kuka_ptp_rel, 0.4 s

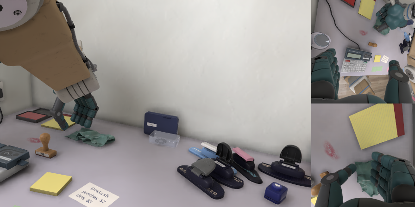R joints 50 30 49 -154 100 -122, 659 -414 54, 0 1 -100, 45 -89 0, 45, tips 0 -34 180, 43 36 183, 14 36 183, -14 36 183, -43 36 183. L joints 74 -6 56 38 -115 106, 598 -119 270, -15 -40 -90, -40 -81 42, 156, tips 0 97 180, 43 -93 183, 14 -93 183, -14 -93 183, -43 -93 183. Torso joints 472. Camera -293 -282 426, 86 -43 -29, -43 -90 7

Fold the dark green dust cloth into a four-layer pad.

R: PTP_REL {A1 -1.36, A2 1.73, A3 6.27, A4 1.95, A5 4.85, A6 19.05}
R: GRIP(43.5)
R: SET_thumb({thumb_x 0.0, thumb_y -9.4, thumb_z 1.0})
R: SET_index({index_x 0.0, index_y -8.7, index_z 0.0})
R: SET_middle({middle_x 0.0, middle_y -8.7, middle_z 0.0})
R: SET_ring({ring_x 0.0, ring_y -8.7, ring_z 0.0})
R: SET_little({little_x 0.0, little_y -8.7, little_z 0.0})
L: PTP_REL {A1 0.03, A2 0.01, A3 -0.10, A4 0.00, A5 0.05, A6 -0.03}
